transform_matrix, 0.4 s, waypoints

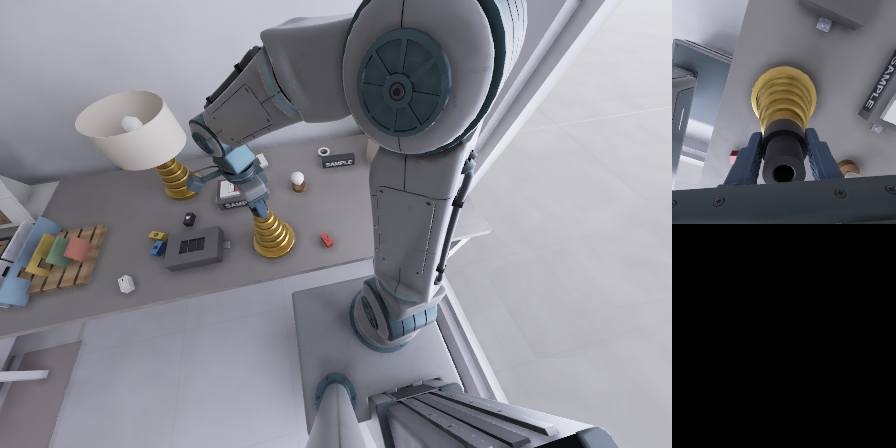R 361 258 188, 0 0 -100, 89 45 0, 42. Base. Head -12 59. Camera -10 136 657, 51 -11 -85, -21 -98 0
matrix: -0.455 0.891 0.000 0.361 0.891 0.455 -0.001 0.258 -0.001 0.000 -1.000 0.188; gripper: 0.042
base: 0.000 0.000 0.000
head: -0.216 1.024

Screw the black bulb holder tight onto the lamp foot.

matrix: -0.355 0.935 0.000 0.362 0.935 0.355 -0.006 0.257 -0.005 -0.002 -1.000 0.188; gripper: 0.037
head: -0.218 1.021
